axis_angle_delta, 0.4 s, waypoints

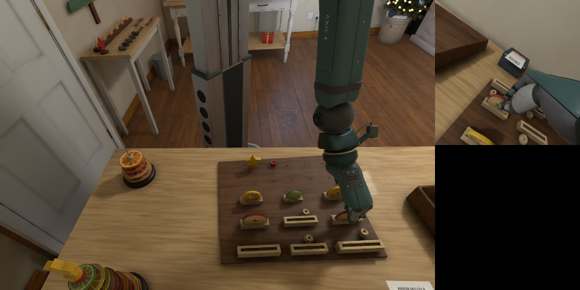R 601 -246 63, 13 15 -98, 75 -66 0, 0, tips 15 40 125, 16 57 126, 6 43 74. Base. Camera 597 -621 564, -55 43 -71, 67 74 -7

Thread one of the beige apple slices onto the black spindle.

position: 0.0 0.0 1.1; rotation: -0.43 -0.88 -0.20 0.1; thumb: 0.1 1.1 -0.4; index: 0.2 -1.0 -0.4; middle: 0.0 0.0 -0.4
base: 0.0 0.0 0.0
